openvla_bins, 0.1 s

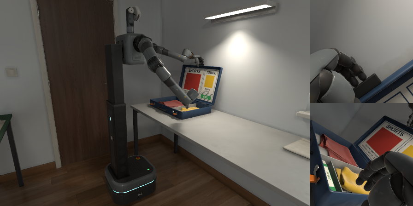R 267 18 1496, 3 76 65, 8 -65 76, 39, tips 17 19 123, 26 75 125, 6 75 124, -15 75 121. L 489 -422 1949, 43 78 45, -75 59 -30, 46, tips 17 -16 123, 26 -79 125, 6 -79 125, -15 -77 121. Base. Camera 561, 0 -97 -26

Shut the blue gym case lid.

128 128 128 128 128 128 105 128 128 128 128 128 128 128 128 128 128 128 128 128 128 128 128 128 128 117 128 128 128 128 128 128 128 128 128 128 128 128 128 128 128
